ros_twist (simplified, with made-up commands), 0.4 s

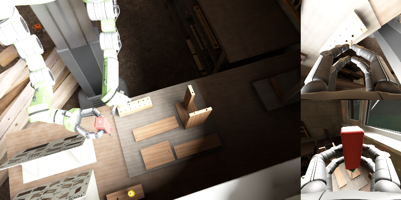R 583 63 1299, 45 88 -17, 89 -46 0, 35, tips 18 -23 145, 18 28 146, -18 28 146, -18 -23 145. L 350 177 934, -24 25 -94, -70 -71 -1, 3, tips 18 9 147, 18 -11 147, -18 -6 146, -18 7 146. Base. Camera 901 188 2208, -37 10 -92, 30 95 -2

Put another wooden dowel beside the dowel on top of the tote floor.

right_twist: {linear: {x: 0.001, y: 0.000, z: 0.000}, angular: {x: 0.00, y: 0.00, z: 0.00}}
right_gripper: {position: 0.020}
right_thumb: {thumb_x: 0.000, thumb_y: 0.000, thumb_z: 0.000}
right_index: {index_x: -0.003, index_y: 0.000, index_z: 0.001}
right_middle: {middle_x: -0.003, middle_y: 0.000, middle_z: 0.000}
right_ring: {ring_x: -0.003, ring_y: 0.000, ring_z: -0.001}
left_twist: {linear: {x: 0.143, y: 0.119, z: 0.140}, angular: {x: 0.23, y: -0.02, z: -0.56}}
left_gripper: {position: 0.000}
left_thumb: {thumb_x: 0.000, thumb_y: 0.000, thumb_z: 0.000}
left_index: {index_x: 0.000, index_y: 0.000, index_z: 0.000}
left_middle: {middle_x: 0.000, middle_y: 0.000, middle_z: 0.000}
left_ring: {ring_x: 0.000, ring_y: 0.000, ring_z: 0.000}
cmd_vel: {linear: {x: 0.000, y: 0.000}, angular: {z: 0.000}}
